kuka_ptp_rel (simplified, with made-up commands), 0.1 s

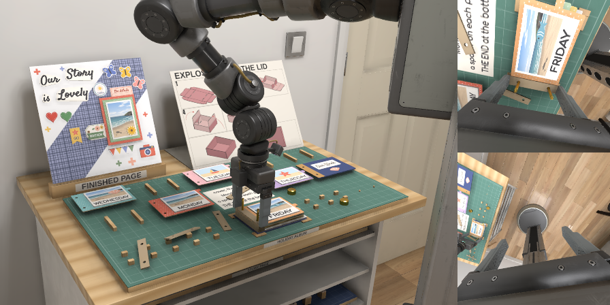R joints 158 7 -123 137 -27 33 -141, 305 -86 1318, 0 0 -100, 0 -100 0, 110. L joints 51 78 -115 125 -34 -37 -102, 193 441 886, 0 0 -100, -64 -77 0, 94. Torso joints 918. Base. Camera -842 189 1448, 89 27 -37, 30 -95 3

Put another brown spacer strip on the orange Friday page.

L: PTP_REL {A1 -0.07, A2 -0.02, A3 0.00, A4 -0.04, A5 0.09, A6 0.00, A7 -0.06}
L: GRIP(106.7)
